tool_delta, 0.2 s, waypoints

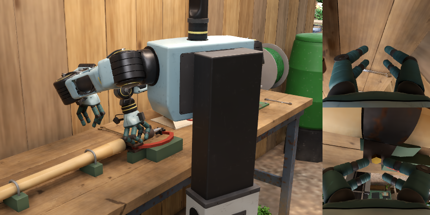R -78 607 1473, 30 94 -16, 47 0 88, 23, tips 18 -20 109, 19 20 108, -19 20 109, -19 -20 109. L -297 573 1635, 2 100 1, -91 2 41, 34, tips 19 25 131, 19 -25 131, -19 -25 131, -19 25 131. Base. Camera 681, 0 30 96, 100 0 0

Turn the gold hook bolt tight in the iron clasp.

R501500501500500500501t500501501i500499501m500498500r500502500 L500500500500500500501t500500500i500499500m500500500r500500500 B500500500
